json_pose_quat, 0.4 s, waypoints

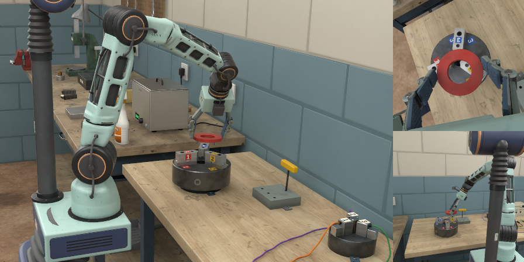R 448 210 200, 6 51 -86, 98 -18 -3, 95. Base. Camera -259 -1382 690, 37 89 -27, 93 -38 3
{"arm": {"position": [0.448, 0.210, 0.200], "rotation": [0.182, -0.743, -0.614, -0.193], "gripper": 0.095}, "base": [0.000, 0.000, 0.000]}

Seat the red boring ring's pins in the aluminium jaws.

{"arm": {"position": [0.450, 0.255, 0.175], "rotation": [0.209, -0.685, -0.666, -0.210], "gripper": 0.086}}
